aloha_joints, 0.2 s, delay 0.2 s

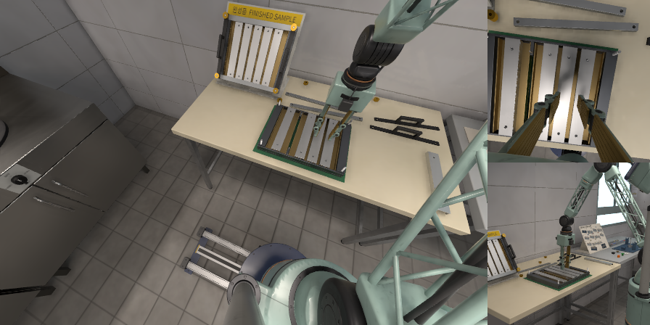R joints -10 28 124 -1 28 11, 626 102 73, 0 0 -100, -1 -100 0, 47. Torso joints 41. Base. Camera 42 236 634, 47 20 -86, 39 -92 0
[-0.173, 0.482, 2.166, -0.011, 0.490, 0.189, 0.27, 0.041, 0.000, 0.000, 0.000]

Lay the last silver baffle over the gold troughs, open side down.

[-0.017, 0.445, 2.179, -0.008, 0.515, 0.031, 0.27, 0.041, 0.000, 0.000, 0.000]
